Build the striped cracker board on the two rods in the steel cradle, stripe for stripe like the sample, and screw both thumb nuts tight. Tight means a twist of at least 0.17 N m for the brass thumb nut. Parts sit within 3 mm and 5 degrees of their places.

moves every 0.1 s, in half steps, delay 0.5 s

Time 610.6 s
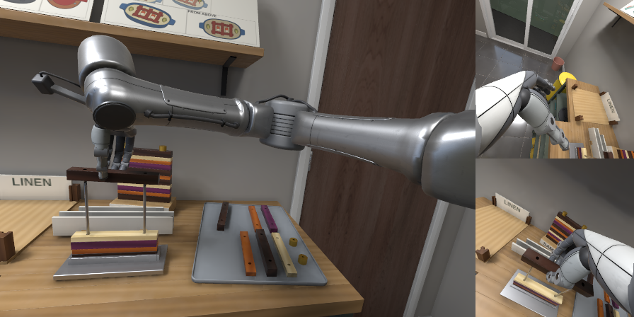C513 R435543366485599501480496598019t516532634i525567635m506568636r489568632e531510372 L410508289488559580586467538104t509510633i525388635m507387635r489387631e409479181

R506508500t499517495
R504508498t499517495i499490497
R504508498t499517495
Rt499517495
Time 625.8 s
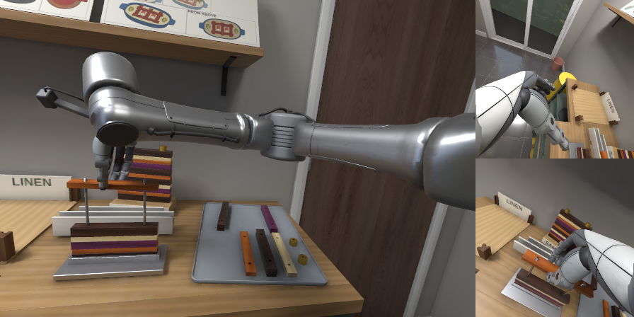C513 R435549366483599501478495597019t515532634i525567636m507567635r489566631e532517373 L410508289488559580586467538104t509510633i525388635m507387635r489387631e409478180

R504508501497500497500t499517495
R503526503493500493500t499517495
R500550503491502492500t499517495
R501570501t499517495
R503576500t499517495
R503570500t499517495e505536497
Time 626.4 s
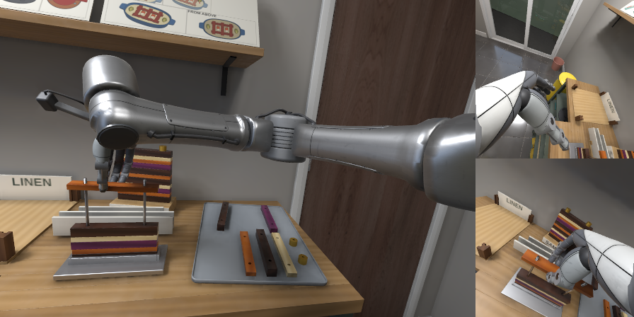C513 R435550366484599500478496598019t515532634i525567636m507567635r489567631e532517373 L410508289488559580586467538104t509510633i525388635m507387635r489387631e409478181

R503554500t499509498i499495499m500499500r500498499
R503534500t500499500i500499500m500499500r500499500
R504516498i500501500m500501500r500501500
hold
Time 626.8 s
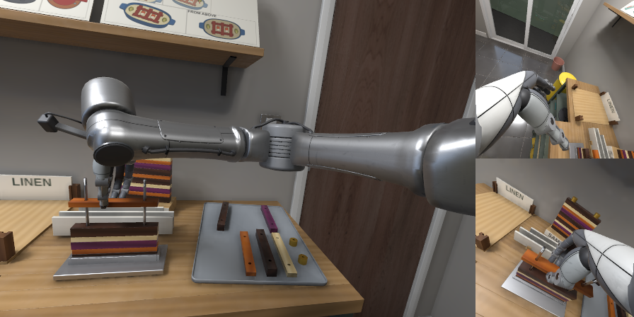C513 R435561366487599496479501598019t515532634i525567636m507567635r489567631e531522372 L410508289488559580586467538104t509510633i525388635m507387635r489387631e409478181

Rt500500499i500501500m500502500r500502500
Rt500499500i500501500m500502500r500502500
Rt499496500i500505500m500504500r500505500
Rm500504500r500504500
